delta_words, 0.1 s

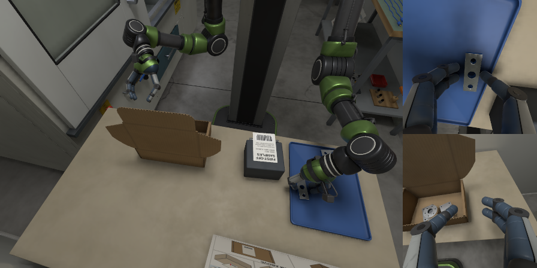R -241 516 538, -20 57 -79, -97 0 25, 44, tips 0 -31 145, 12 30 147, -12 30 147. L 305 652 240, 1 100 0, -100 1 8, 37, tips 0 27 145, 12 -27 147, -12 -27 147. Base. Camera 1472, -4 82 58, 100 4 0

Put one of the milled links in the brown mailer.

R right 0 open 1t500500500i500500500m500500501 L down 2 tipaway 0 close 21t500489500i500512500m500512500 B500500500
